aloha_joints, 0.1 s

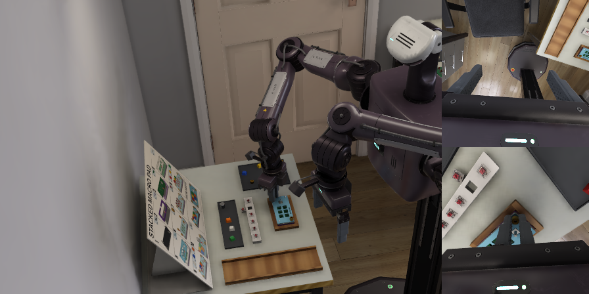R joints 74 72 -104 116 -65 -17 3, 348 -309 38, 0 0 -100, -79 -61 0, 12. L joints 161 35 -130 112 -80 52 151, 403 192 442, 0 0 -100, 0 -100 0, 110. Torso joints 775. Base. Camera 877 1077 1532, -20 -74 -65, -94 33 -9
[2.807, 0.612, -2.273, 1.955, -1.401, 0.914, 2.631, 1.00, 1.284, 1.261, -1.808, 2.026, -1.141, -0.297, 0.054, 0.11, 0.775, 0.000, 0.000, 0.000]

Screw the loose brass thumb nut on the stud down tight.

[2.808, 0.612, -2.273, 1.955, -1.401, 0.914, 2.631, 1.00, 1.284, 1.261, -1.808, 2.027, -1.141, -0.296, 0.055, 0.24, 0.775, 0.000, 0.000, 0.000]
